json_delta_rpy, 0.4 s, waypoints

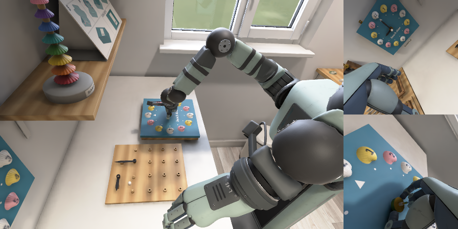R 450 -375 35, 0 5 -100, -42 -90 -5, 17, tips 14 18 91, 14 59 92, 5 38 53, -8 36 47. L 527 195 334, 0 0 -100, -100 0 0, 81, tips 13 10 103, 18 -89 104, 3 -89 105, -11 -90 102. Base. Camera 615 303 672, -19 -72 -67, -98 19 7

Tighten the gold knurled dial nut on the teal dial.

{"right": {"position": {"x": 1.2, "y": -2.4, "z": -0.4}, "rotation": {"roll": -1.2, "pitch": -2.0, "yaw": 48.3}, "grip": 0.20, "thumb": {"thumb_x": 0.1, "thumb_y": 0.5, "thumb_z": 0.0}, "index": {"index_x": 0.0, "index_y": 0.4, "index_z": 0.0}, "middle": {"middle_x": 0.0, "middle_y": -1.1, "middle_z": 7.2}, "ring": {"ring_x": 0.1, "ring_y": -2.1, "ring_z": 7.2}}, "left": {"position": {"x": 0.5, "y": -0.1, "z": -0.1}}, "base": {"forward": -0.1, "left": 0.0, "turn_left": 0.0}}
